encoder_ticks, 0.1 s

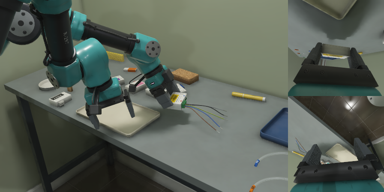R joints -10 24 140 -73 31 34, 480 -212 924, 17 -14 -97, -67 71 -22, 94. L joints -31 73 56 5 39 -50, 749 -227 860, 15 -48 -86, 97 26 3, 74. Camera -93 -788 1405, 69 56 -46, 59 -80 -8
1930,2318,3647,1220,2402,2430,94,1701,2878,2680,2103,2496,1478,74

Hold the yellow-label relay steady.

1928,2319,3645,1226,2402,2426,94,1696,2910,2651,2091,2480,1549,64
